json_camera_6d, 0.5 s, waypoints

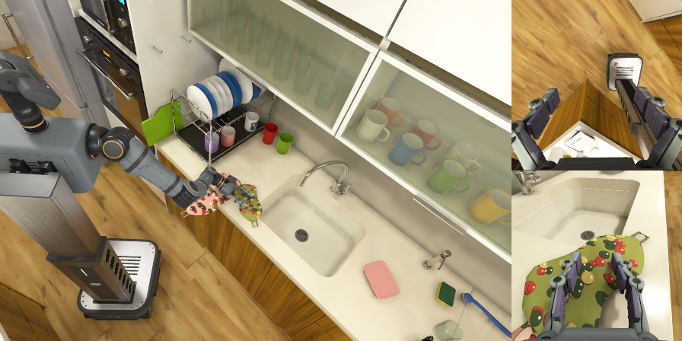R -46 149 1498, 80 56 21, -39 75 -54, 48. L -1039 -311 1230, -15 59 79, 99 7 13, 106. Camera 2213, 15 -59 -79
{"right": {"position": [-0.046, 0.149, 1.498], "rotation": [0.460, -0.347, -0.817, -0.387, 0.750, -0.537], "gripper": 0.048}, "left": {"position": [-1.039, -0.311, 1.230], "rotation": [-0.022, -0.802, 0.597, 0.989, 0.070, 0.130], "gripper": 0.106}}

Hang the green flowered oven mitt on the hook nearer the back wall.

{"right": {"position": [-0.041, 0.155, 1.495], "rotation": [0.461, -0.347, -0.817, -0.389, 0.748, -0.538], "gripper": 0.048}, "left": {"position": [-1.039, -0.312, 1.231], "rotation": [-0.022, -0.802, 0.597, 0.989, 0.070, 0.130], "gripper": 0.106}}
